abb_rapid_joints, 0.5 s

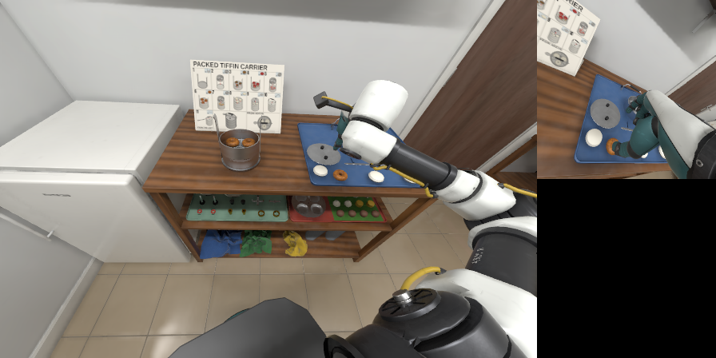R joints 18 81 133 40 -94 79, 461 -447 204, 20 -13 -97, 72 -66 24, 41, tips 15 8 124, 15 85 125, 6 43 74, -10 40 66, -21 39 59. Torso joints 233. Base. Head -25 40. Camera 134 -41 508, 60 -32 -73, -42 -91 6
MoveAbsJ [18.3,80.7,133.3,39.8,-94.5,78.6], vmax, fine, tool0;
g_MoveTo 41.3;
Set_thumb [14.9,7.9,124.1];
Set_index [14.6,85.0,125.4];
Set_middle [6.3,43.3,73.8];
Set_ring [-9.7,40.0,65.9];
Set_little [-21.0,39.1,59.5];
Set_torso [233.3];
Set_base [0.0,0.0,0.0];
Set_head [-25.1,40.0];

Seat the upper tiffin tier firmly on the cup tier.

MoveAbsJ [8.9,89.5,123.3,50.2,-91.3,95.3], vmax, fine, tool0;
Set_thumb [15.7,7.3,124.1];
Set_index [14.7,85.2,125.4];
Set_ring [-9.7,40.0,65.8];
Set_little [-21.4,38.9,59.6];
Set_base [0.0,0.1,0.0];
